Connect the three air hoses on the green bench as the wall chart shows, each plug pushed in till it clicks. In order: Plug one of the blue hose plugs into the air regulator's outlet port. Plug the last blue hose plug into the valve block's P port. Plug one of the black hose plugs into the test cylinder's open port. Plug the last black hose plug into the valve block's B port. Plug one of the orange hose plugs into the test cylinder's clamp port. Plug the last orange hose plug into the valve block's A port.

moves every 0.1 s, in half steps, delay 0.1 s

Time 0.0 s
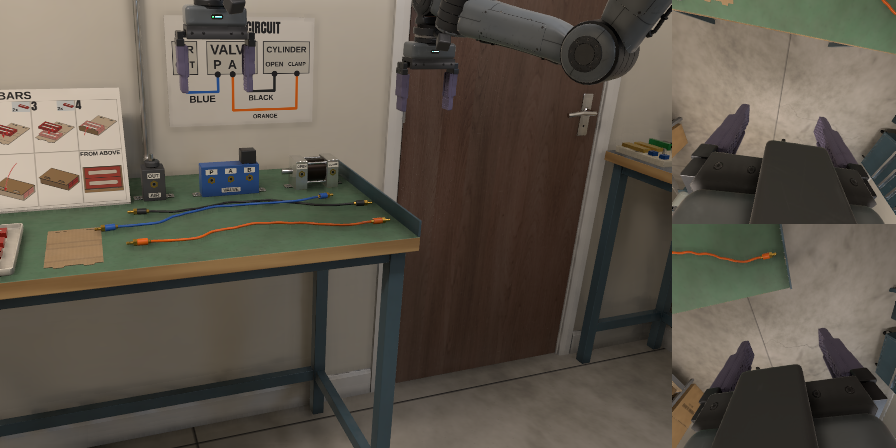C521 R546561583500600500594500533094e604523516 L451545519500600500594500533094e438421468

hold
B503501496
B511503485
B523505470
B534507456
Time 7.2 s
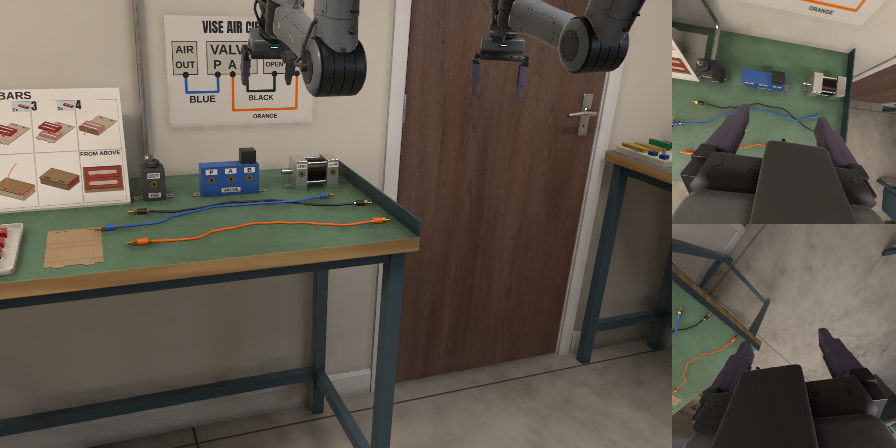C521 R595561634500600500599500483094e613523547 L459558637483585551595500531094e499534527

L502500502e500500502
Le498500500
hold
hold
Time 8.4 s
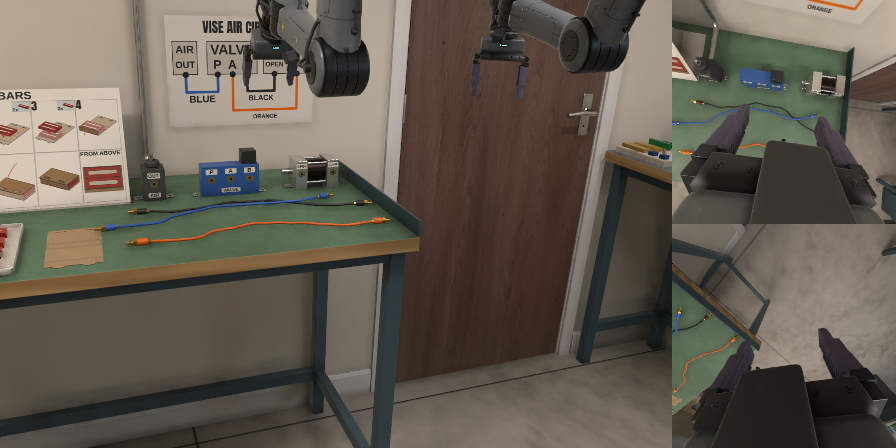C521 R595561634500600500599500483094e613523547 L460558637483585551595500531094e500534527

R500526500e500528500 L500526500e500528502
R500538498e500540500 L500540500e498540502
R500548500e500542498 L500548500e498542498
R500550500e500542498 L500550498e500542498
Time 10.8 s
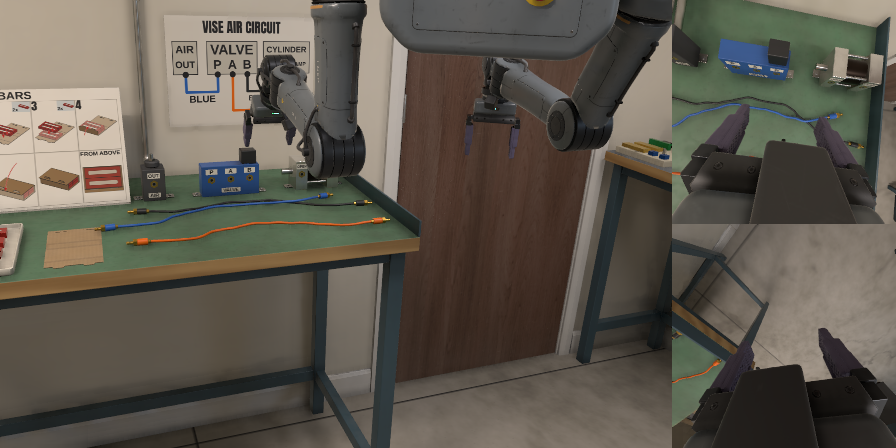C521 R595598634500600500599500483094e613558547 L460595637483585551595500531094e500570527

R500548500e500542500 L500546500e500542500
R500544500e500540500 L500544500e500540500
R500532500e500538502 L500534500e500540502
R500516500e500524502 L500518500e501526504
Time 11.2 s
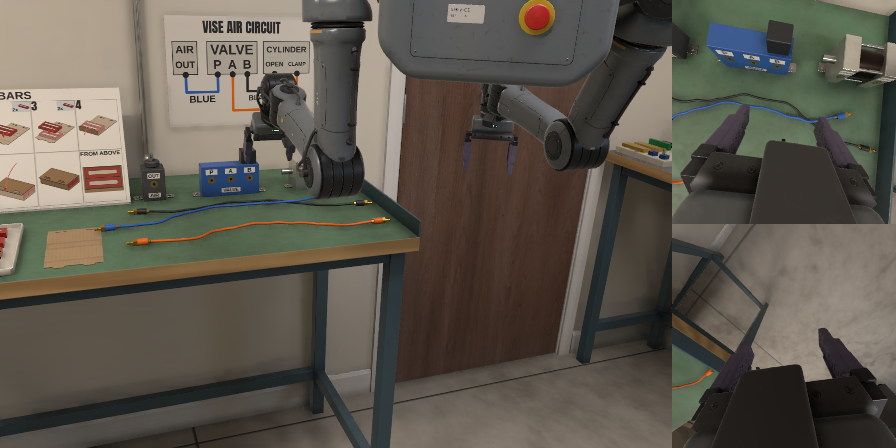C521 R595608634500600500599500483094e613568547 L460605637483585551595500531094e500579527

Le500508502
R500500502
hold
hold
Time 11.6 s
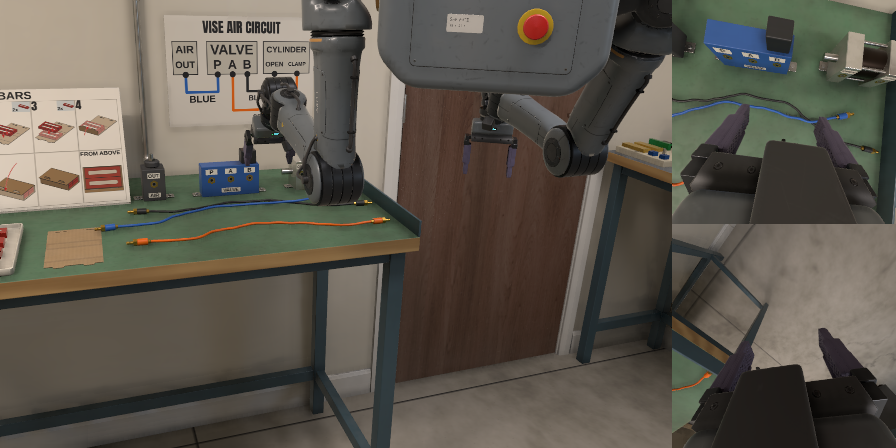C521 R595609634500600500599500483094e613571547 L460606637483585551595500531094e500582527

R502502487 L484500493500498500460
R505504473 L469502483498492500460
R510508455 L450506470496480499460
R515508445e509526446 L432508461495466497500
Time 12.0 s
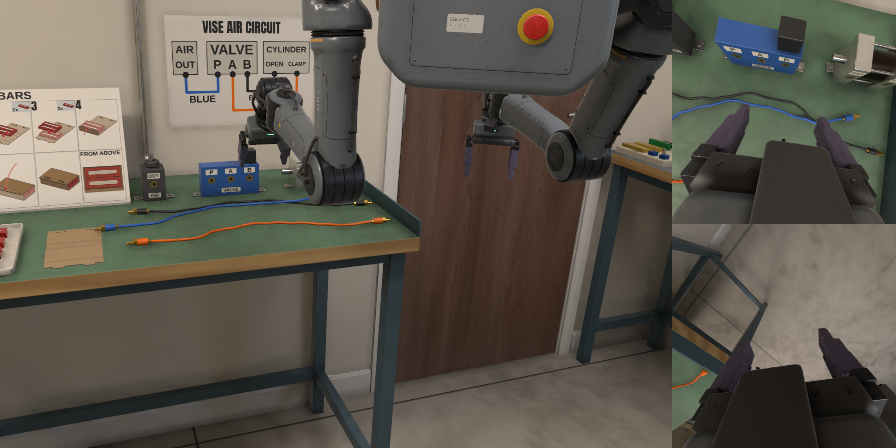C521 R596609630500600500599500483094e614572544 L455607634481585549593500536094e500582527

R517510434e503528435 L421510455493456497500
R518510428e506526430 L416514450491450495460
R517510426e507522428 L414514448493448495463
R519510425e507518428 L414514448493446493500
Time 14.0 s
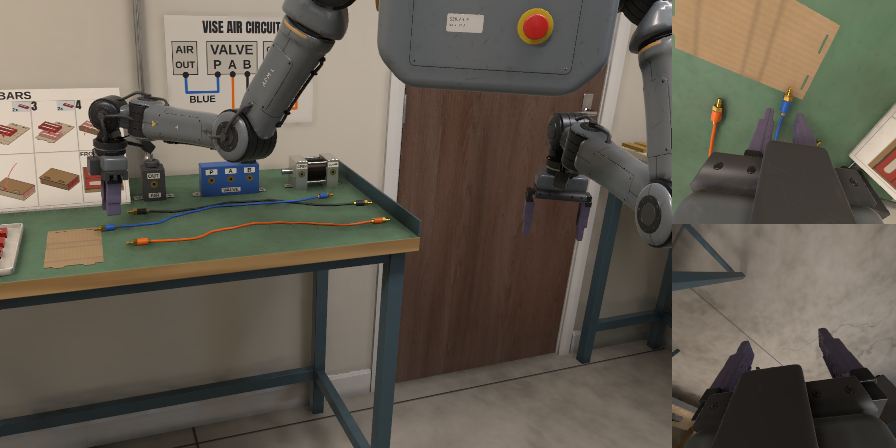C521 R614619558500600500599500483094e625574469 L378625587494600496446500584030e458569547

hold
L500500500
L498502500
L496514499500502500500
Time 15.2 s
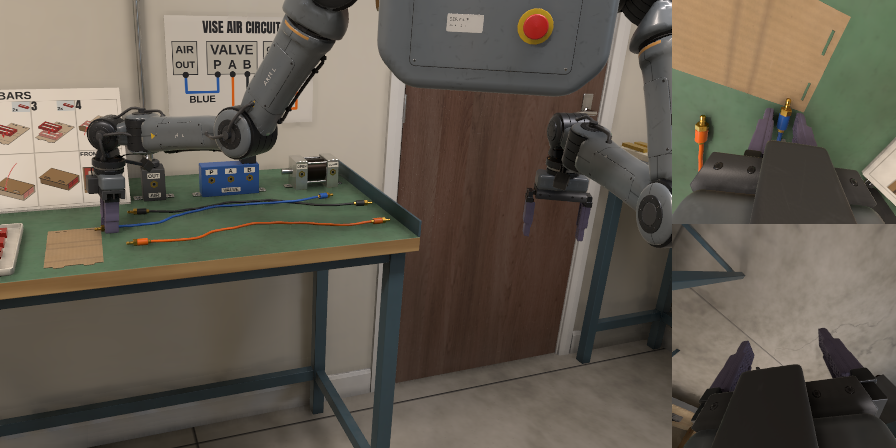C521 R614619558500600500599500483094e625574469 L376636587494600496450500587030e458568550

L500500500500500500470
hold
hold
hold
hold
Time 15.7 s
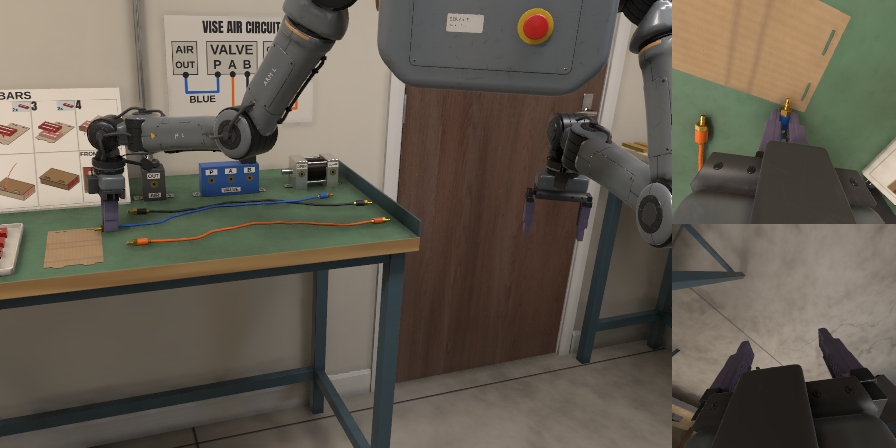C521 R614619558500600500599500483094e625574469 L376636587494600496450500587013e458568550

hold
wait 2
L500490500500504500500
L500478502500508502500
L505468507498520502500
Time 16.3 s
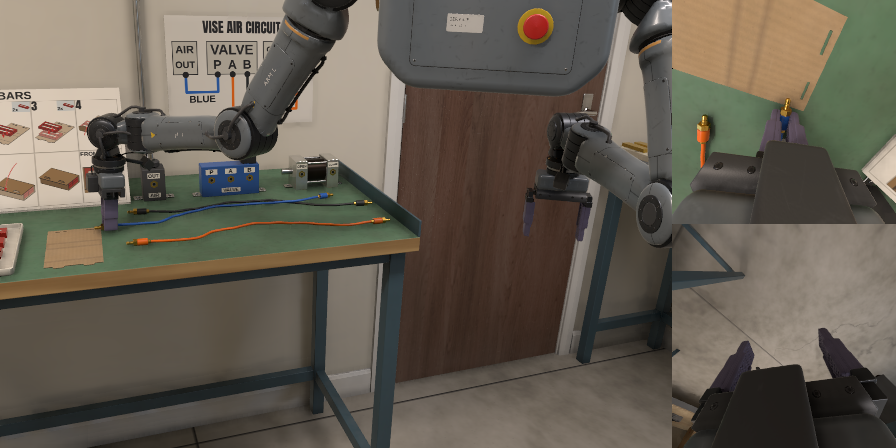C521 R614619558500600500599500483094e625574469 L376634587494600496452500588013e458568550

L511462514498532502500
L514458524499544504500
L518458533499550504500
L521464539499552504500
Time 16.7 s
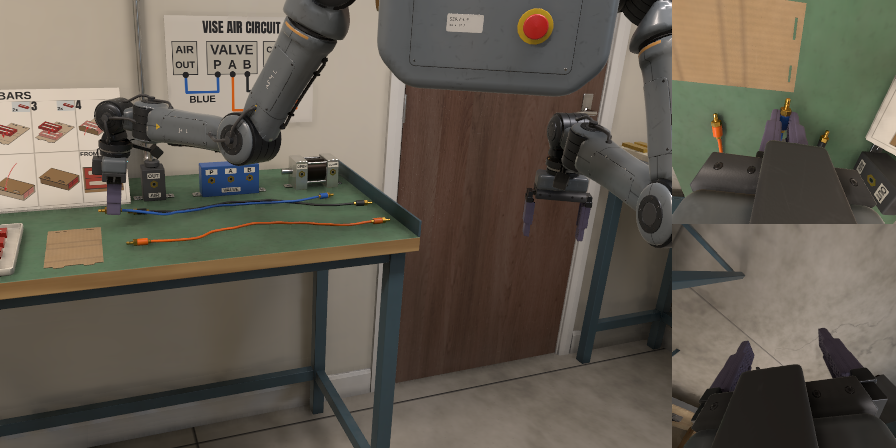C521 R614619558500600500599500483094e625574469 L379625591490599498477500597013e460570546

L524468542501554504500
L526474546500554502500
L527478550500552502500
L526482552500552502500
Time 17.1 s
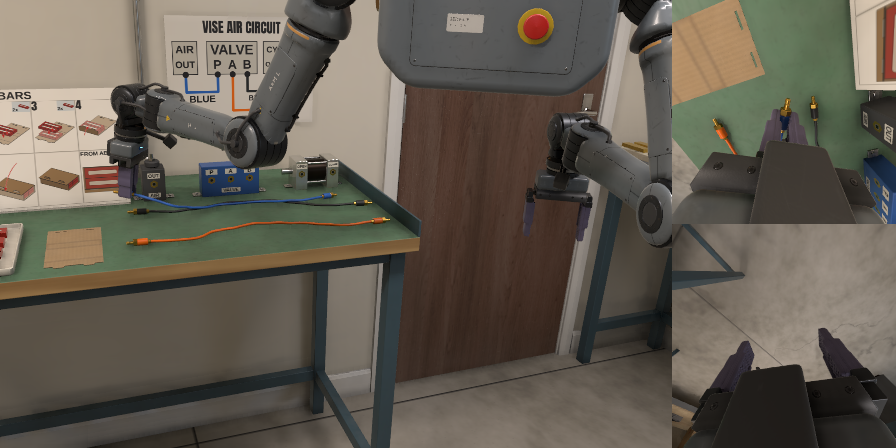C521 R614619558500600500599500483094e625574469 L384619601487599502518500598013e463572546

L528488552500552500500
L526492554500552498500
L522498555499552496500
L518506556499552496500
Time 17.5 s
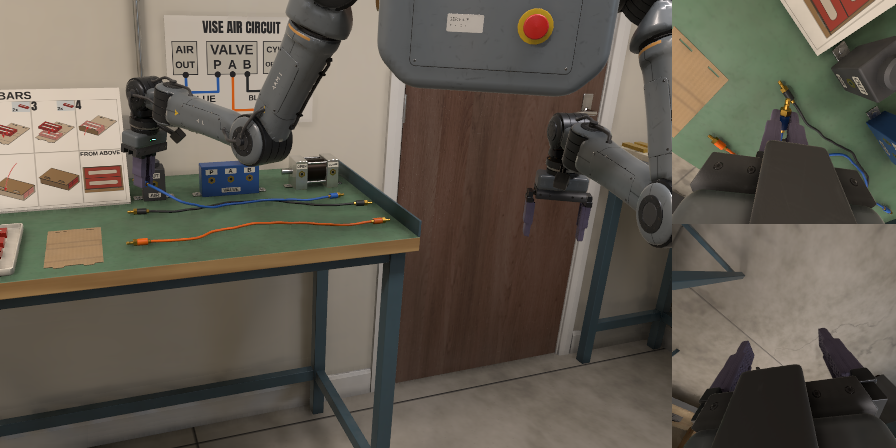C521 R614619558500600500599500483094e625574469 L390616613489599507555501583013e465572551

L516514554497552496500
L509524551497552496500
L500530547497552496500
L496528537498544498500
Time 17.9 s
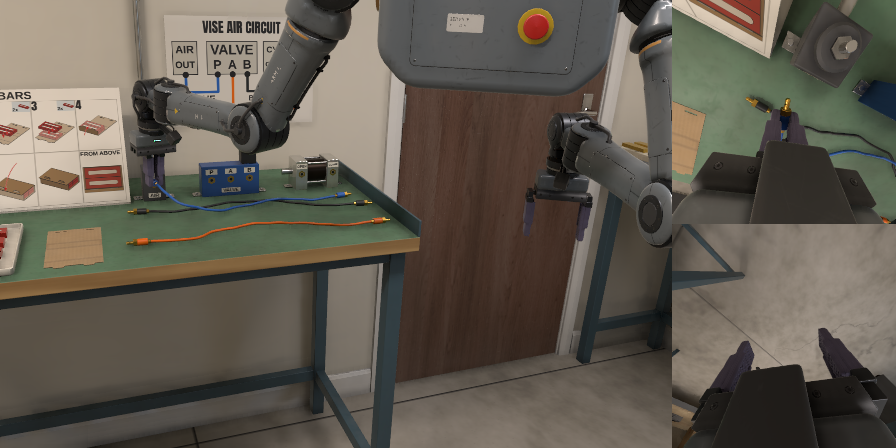C521 R614619558500600500599500483094e625574469 L393621624495600508584500555013e463567559

L494524525498534498500
L497520517498520498500
L496512511498510500500
hold
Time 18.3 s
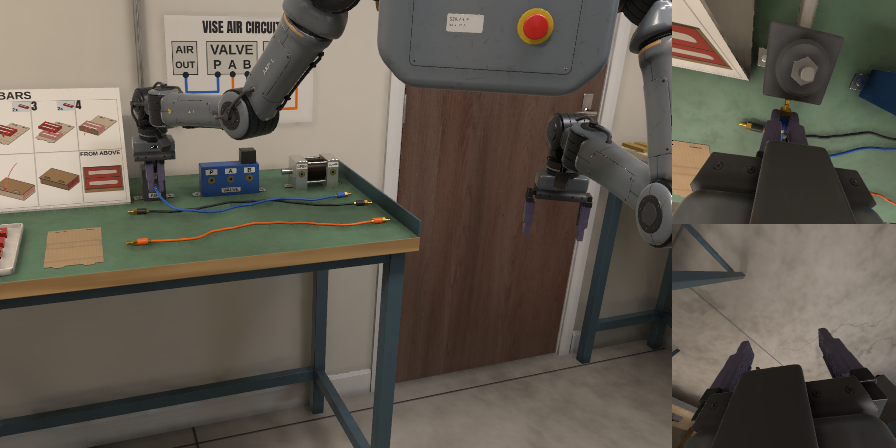C521 R614619558500600500599500483094e625574469 L392626630498600506594500535013e458562564

L500502500
hold
hold
hold
L499500504
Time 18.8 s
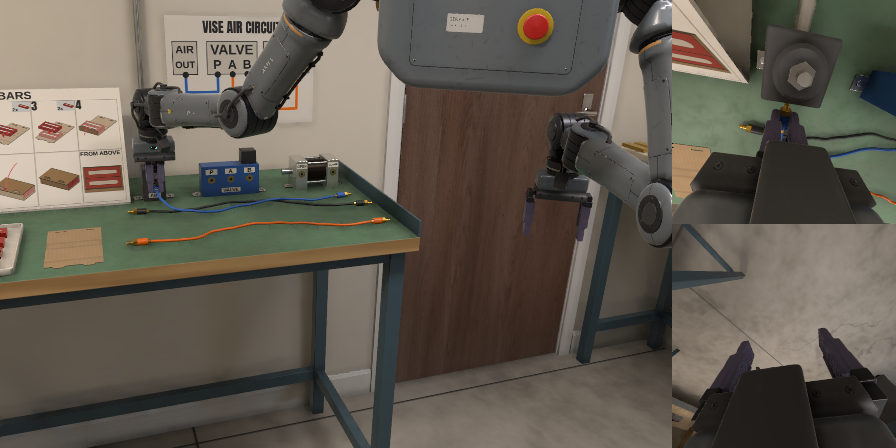C521 R614619558500600500599500483094e625574469 L391626630497600506594500534013e457561564

L495500509
L494498509
L495498509
L497500509
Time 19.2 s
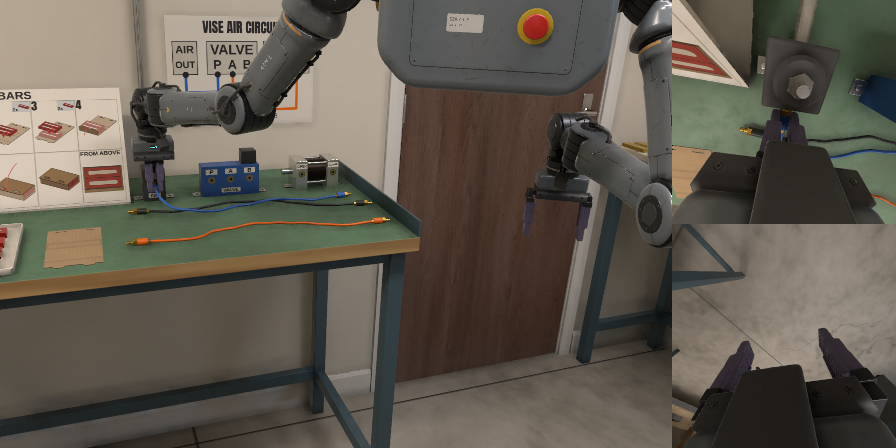C521 R614619558500600500599500483094e625574469 L390626632497600506594501534013e456560565

L497500509
L496500511
L496500511
L496500513
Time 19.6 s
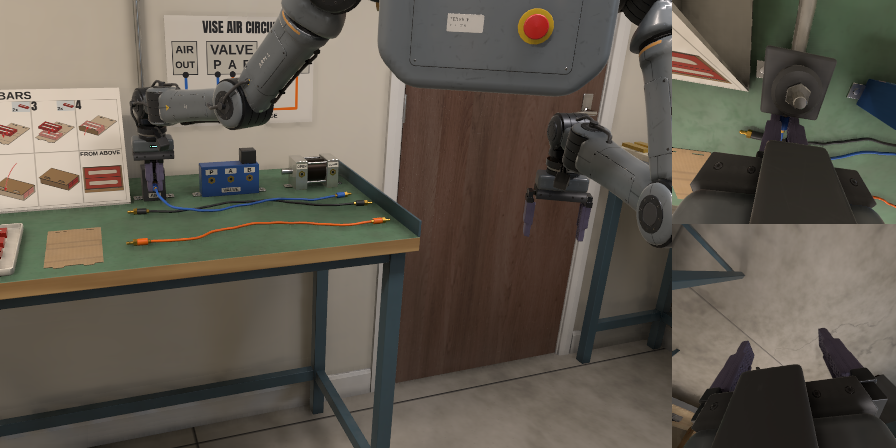C521 R614619558500600500599500483094e625574469 L390626633498600506594500534013e455558567

L494500513
L495500515
L493500518
L493500519
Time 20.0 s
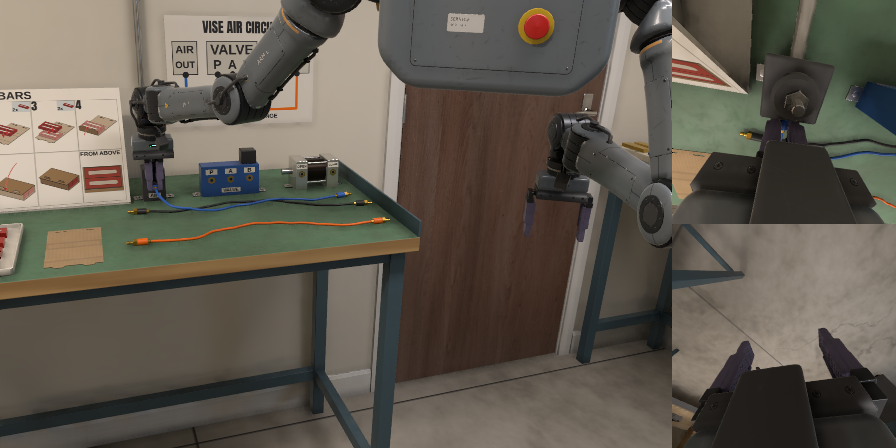C521 R614619558500600500599500483094e625574469 L390626634498600505594500534013e454556568

L493500518
hold
hold
hold
L496500511
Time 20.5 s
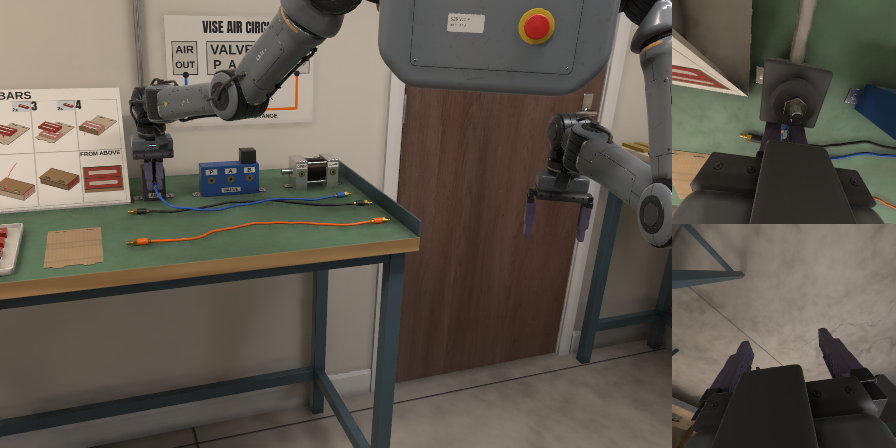C521 R614619558500600500599500483094e625574469 L389626635498600505594500534013e453554570

L497498507
L498498502
L500498500
L502498498
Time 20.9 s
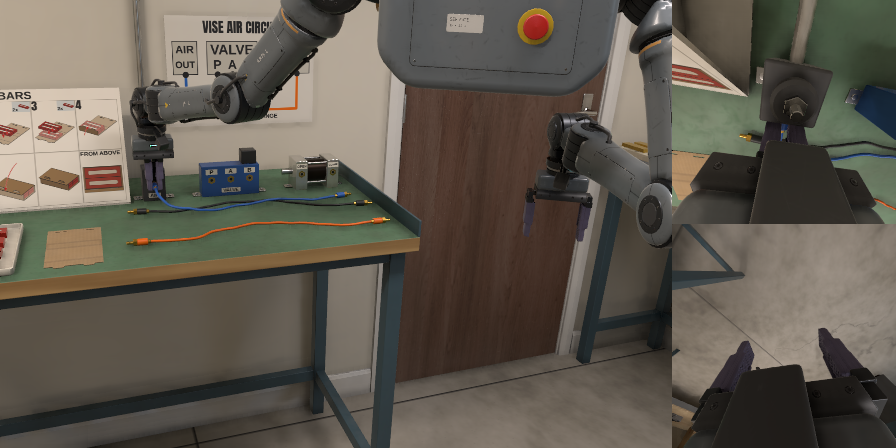C521 R614619558500600500599500483094e625574469 L389626635497600506594500534013e453555569

hold
hold
L500500500500500500500
hold
hold
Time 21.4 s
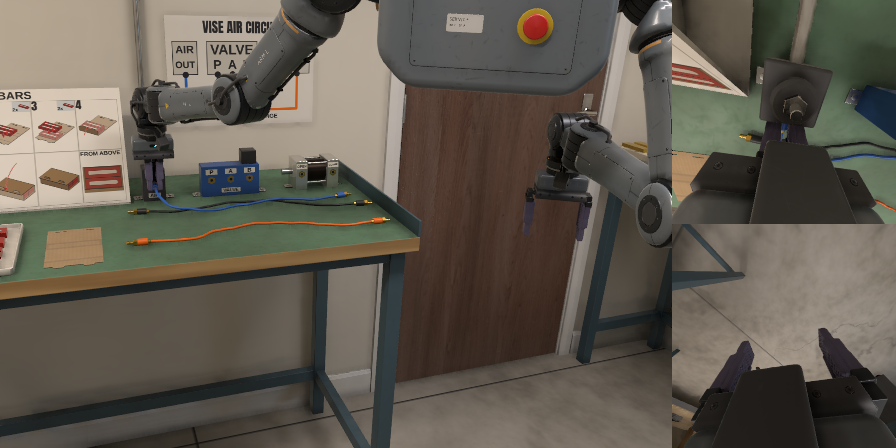C521 R614619558500600500599500483094e625574469 L389626635497600506594501534013e454556568

hold
L500500498500500500517
hold
hold
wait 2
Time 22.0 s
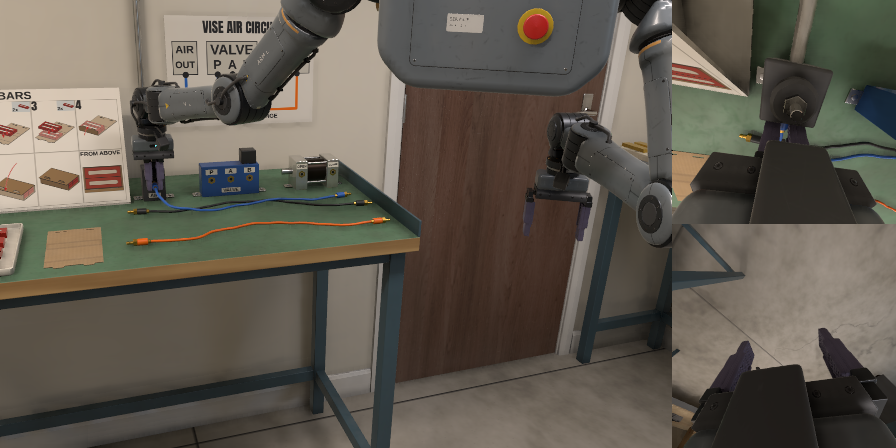C521 R614619558500600500599500483094e625574469 L389626635497600506594501534023e454556568

hold
hold
L504484497502502500500
L511462494502506500500
L536452496502514500500
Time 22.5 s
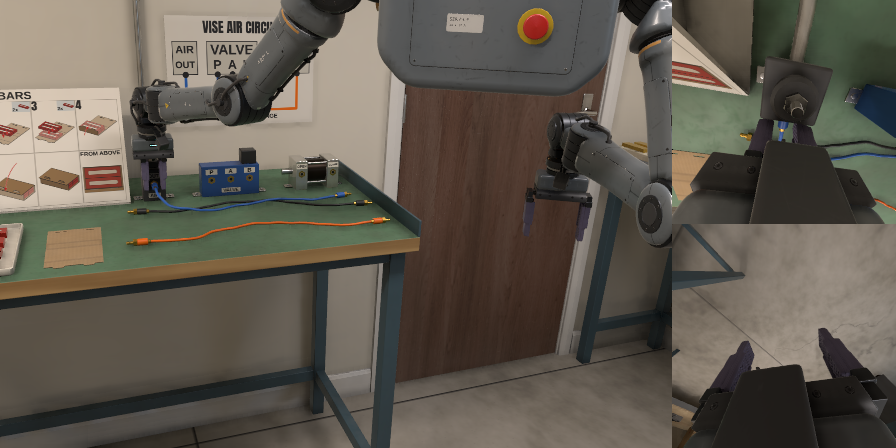C521 R614619558500600500599500483094e625574469 L390625634497600507594500534030e455557568

L567454500502522500500
L599468507504532499500
L617482516504538499500
L624492523504540499500
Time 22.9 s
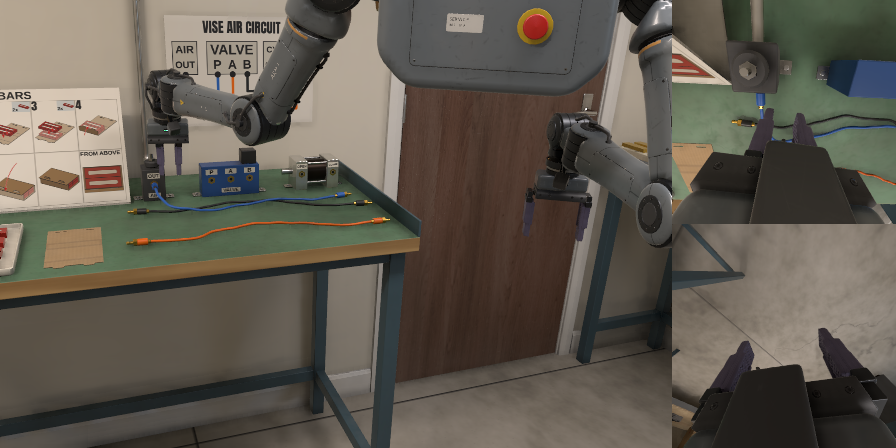C521 R614619558500600500599500483094e625574469 L403615635498600509598500518030e466566564

L625496529504542499500
L625500530504542499500
L625504530504542499500
L625506529502542498500
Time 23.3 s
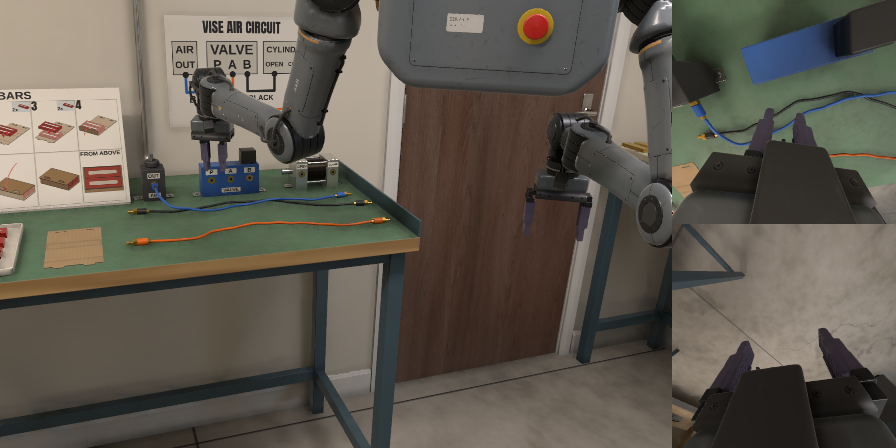C521 R614619558500600500599500483094e625574469 L430614640501599513599500487030e482572562

L623508529500540498500
L623510531498540500500
L623512531498542500500
L621514531498540500500
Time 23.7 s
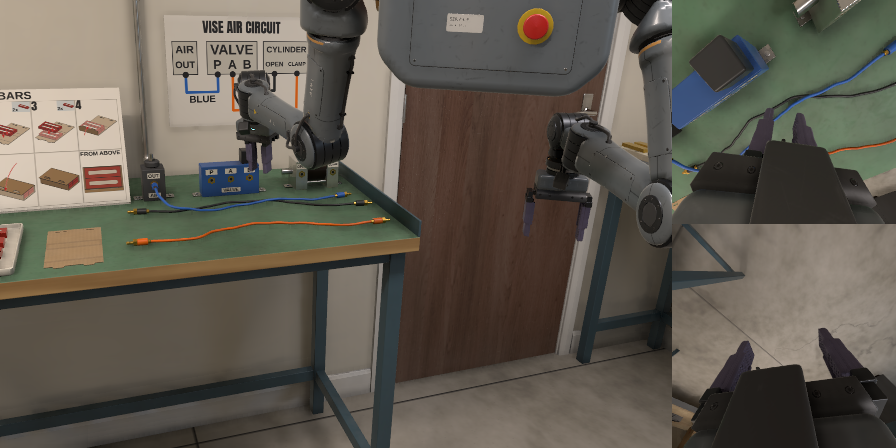C521 R614619558500600500599500483094e625574469 L458615647505599512590500457030e494574561

L619514532496540501500
L619518530496540501500
L617520530496540503500
L604522526498538502500
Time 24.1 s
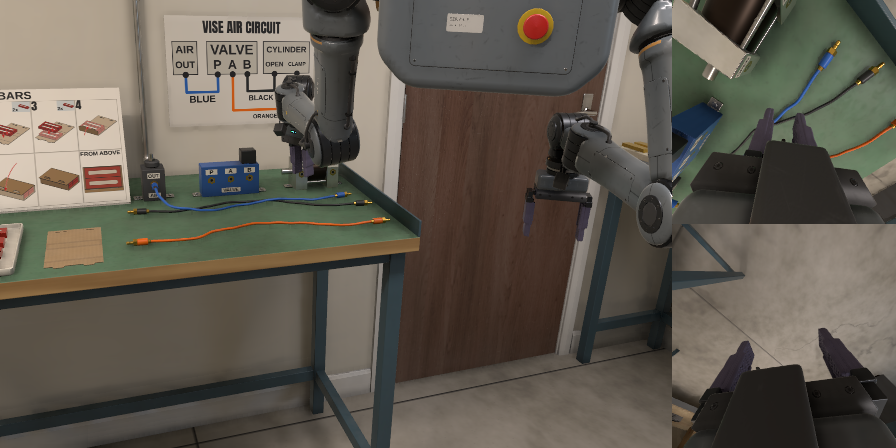C521 R614619558500600500599500483094e625574469 L484619653507600507573500431030e500574563

L585524523498534502500
L562524517498526502500
L541518511500516500500
L521512504500508500500
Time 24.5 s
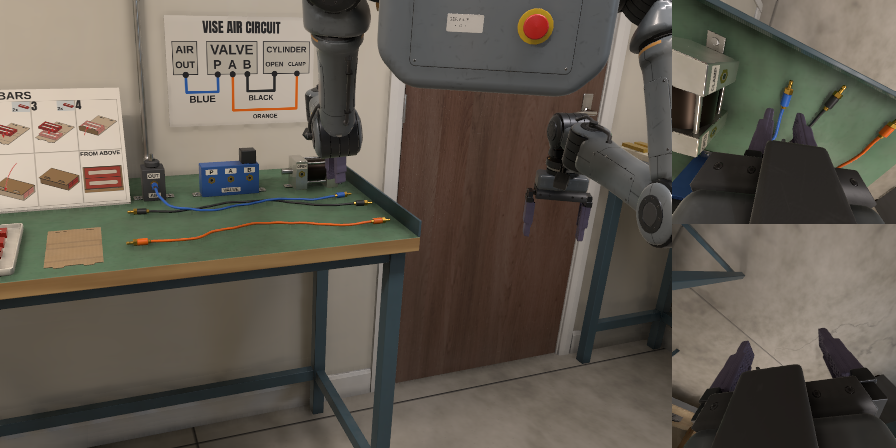C521 R614619558500600500599500483094e625574469 L504624658506600503553500415030e501571568

L508504501
hold
hold
hold
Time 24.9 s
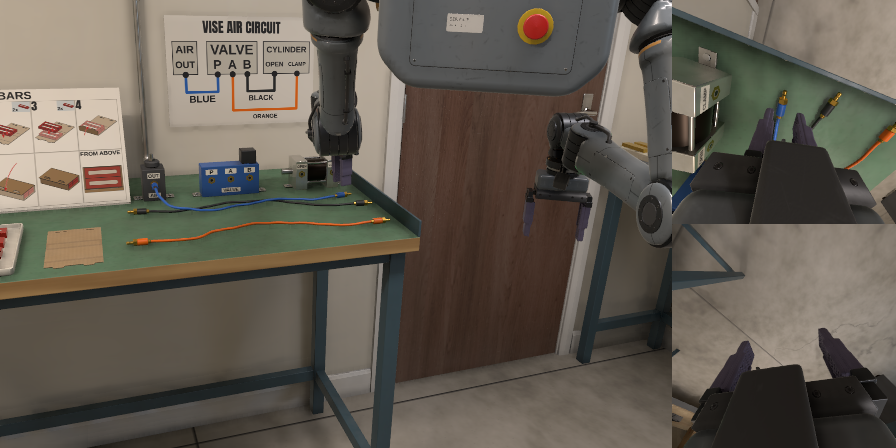C521 R614619558500600500599500483094e625574469 L507626659506600503550500413030e501571569

hold
hold
L500500502
hold
L500500502
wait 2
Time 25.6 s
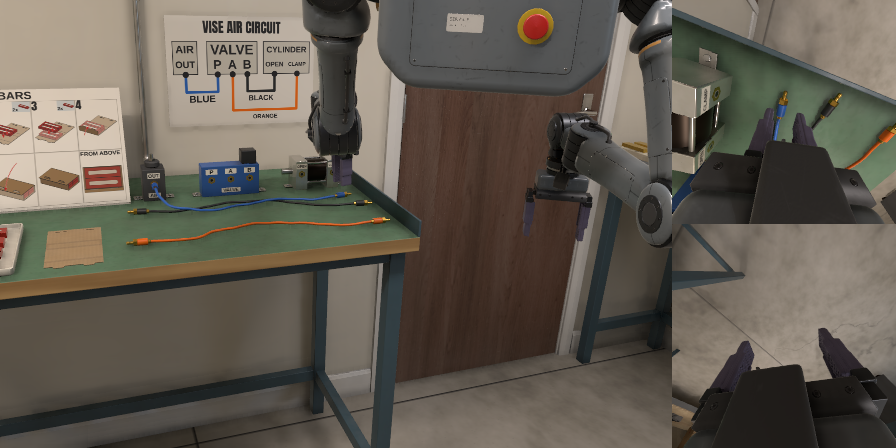C521 R614619558500600500599500483094e625574469 L507626659506600503550500413030e501570569

L498512500500504500500
L496526503500506500500
L496534503500504500500
L496536503500504500500
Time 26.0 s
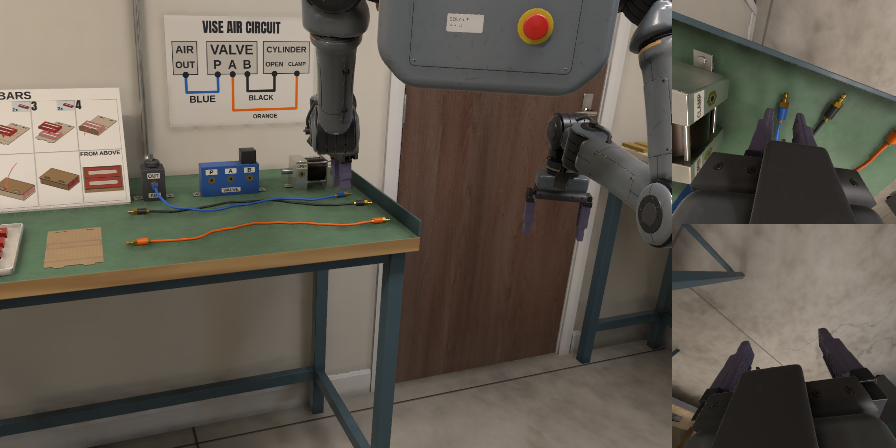C521 R614619558500600500599500483094e625574469 L506629660506600503548500412030e500570570

L498532500
L498522500
L500510500
L500502500
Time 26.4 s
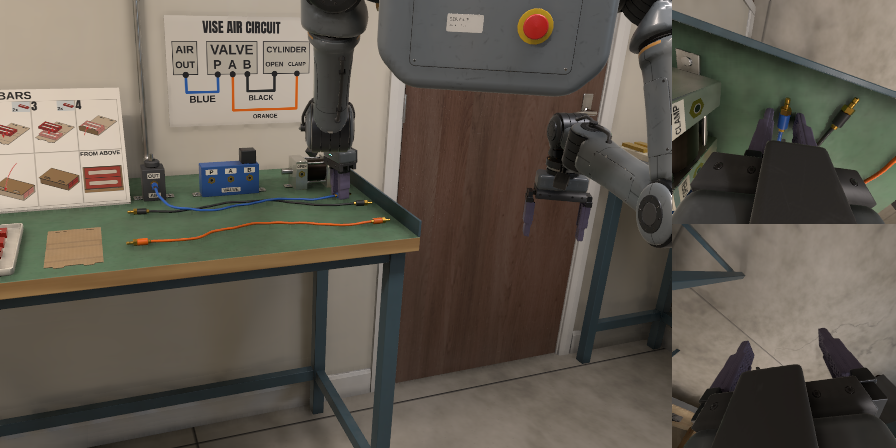C521 R614619558500600500599500483094e625574469 L506635660506600503546500411030e497570571

hold
L500500500500500500470
hold
hold
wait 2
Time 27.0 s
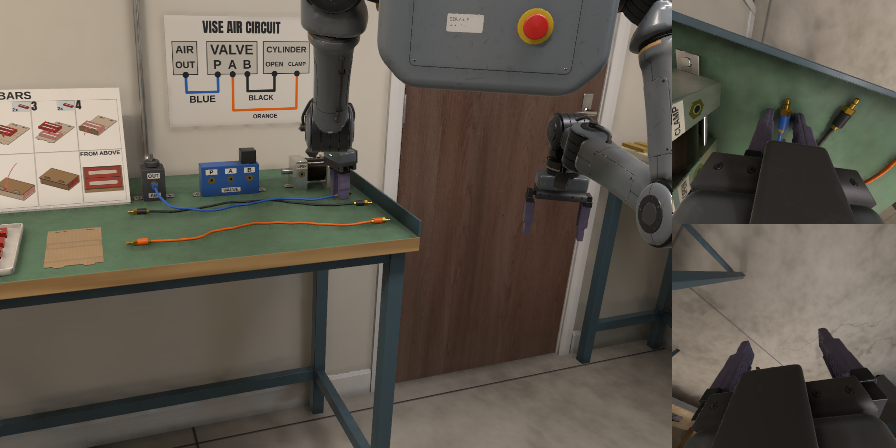C521 R614619558500600500599500483094e625574469 L506635660506600503546500411026e497570571

hold
hold
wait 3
L503482491500498498500
L506466479500494498500
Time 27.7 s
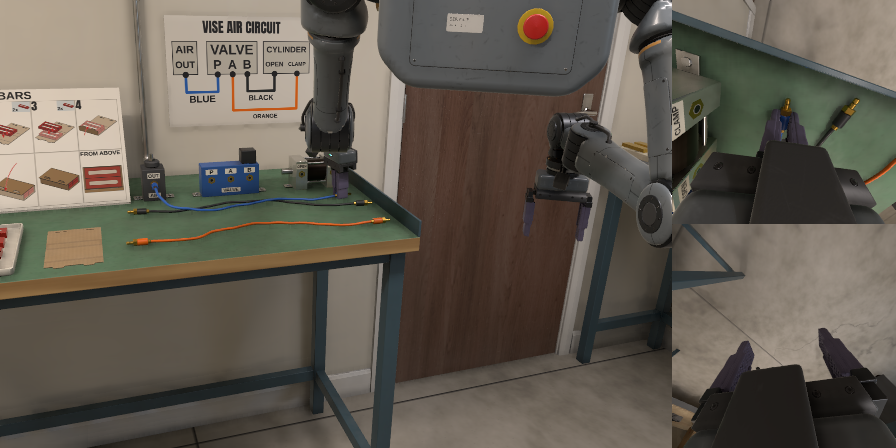C521 R614619558500600500599500483094e625574469 L506635660506600503546500411013e497570571

L511464449502486498500
L510468421502476498500
L498478399502468498500
L481484392502462498500
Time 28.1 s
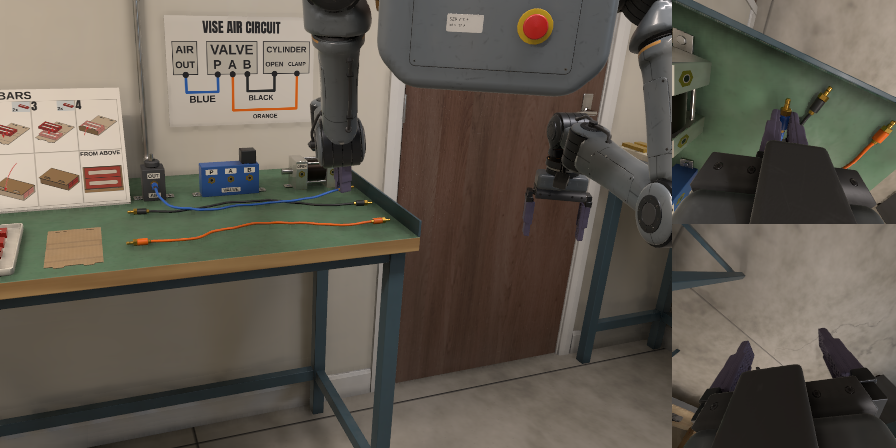C521 R614619558500600500599500483094e625574469 L508628650507600505556500417013e504576558

L458486392501460496500
L439488399501460496500
L420488415502460498500
L406488429502460500500
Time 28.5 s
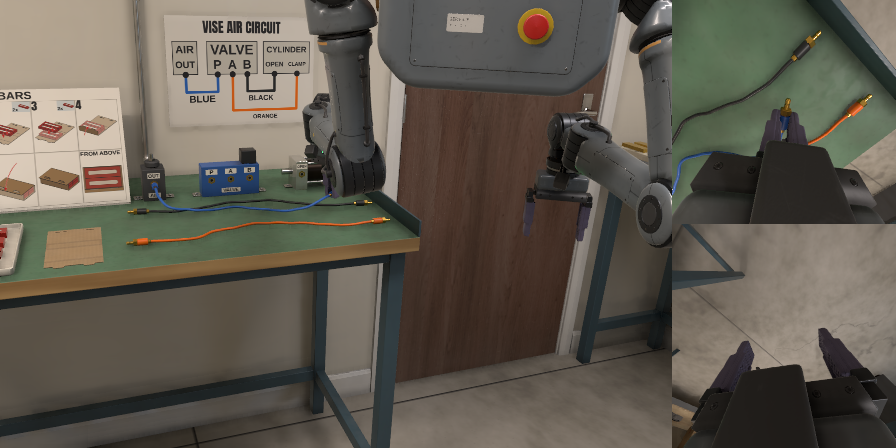C521 R614619558500600500599500483094e625574469 L500624626508599510577500436013e512581535

L395488448500460500500e502502467
L387488461500460500500e487504486
L380488479500460502500
L379488493498460502500
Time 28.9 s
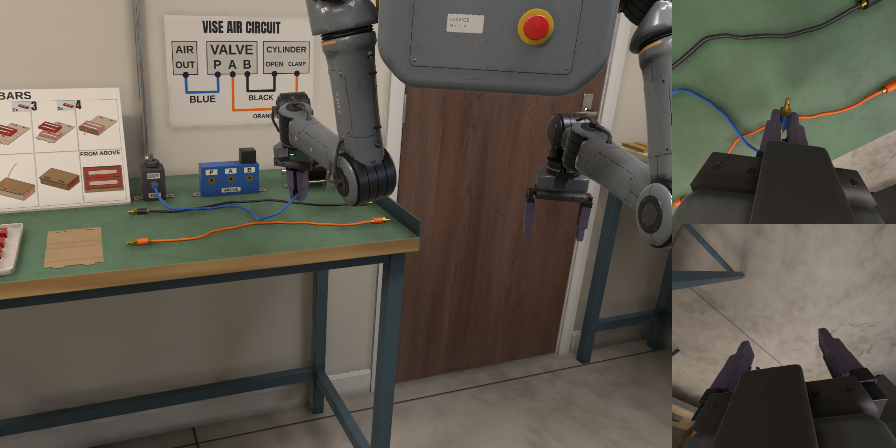C521 R614619558500600500599500483094e625574469 L477622614506599513593499463013e514581528

L380490511496460503500
L381492527496462503500
L388496544496462501500
L397500559496460501500
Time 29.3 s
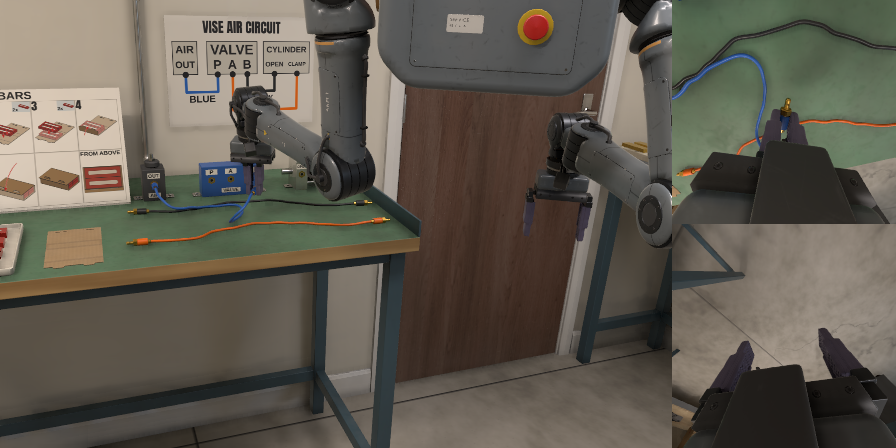C521 R614619558500600500599500483094e625574469 L451620615501599512600500492013e502581537

L410506577496460503500
L424514585496462501500
L447520579498468500500
L467522567498476500500
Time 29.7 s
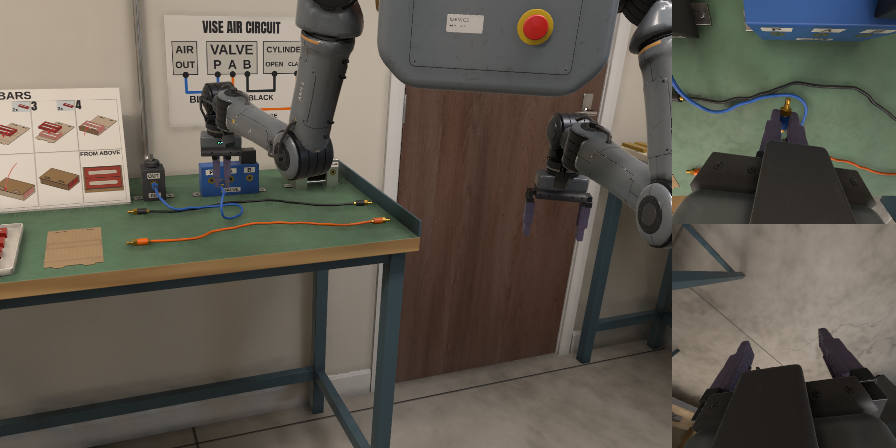C521 R614619558500600500599500483094e625574469 L431621631499600508598500522013e483576553

L484522546498484500500
L491516530
L498510513
L501504504
